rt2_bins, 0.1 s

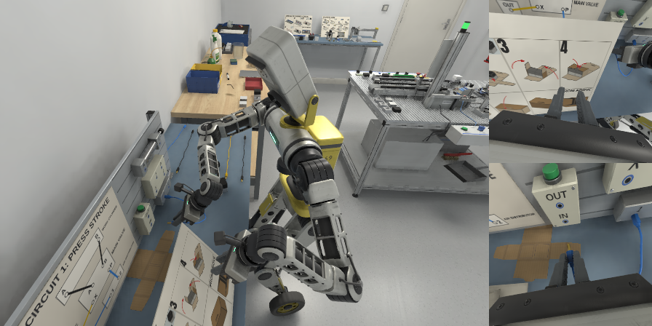R 491 106 92, 66 -9 -75, -14 -99 0, 12. L 360 375 216, 54 -29 -79, -48 -88 0, 24. Base. Camera 374 718 834, -17 -76 -62, -98 20 2

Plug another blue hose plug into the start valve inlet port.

0 136 127 126 127 128 124 254 128 128 128 128 128 128 200 128 128 128
